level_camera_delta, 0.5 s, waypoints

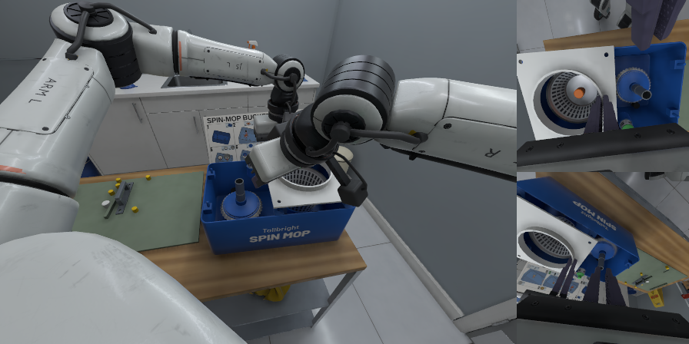R 7 275 300, -31 82 49, -85 0 -53, 12. L 56 350 419, 0 100 0, -98 0 -19, 4. Base. Head 34 40. Camera 567, 0 65 76, 100 0 0

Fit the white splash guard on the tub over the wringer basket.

R500500500500501499500 L501512499500501500496 B500500500
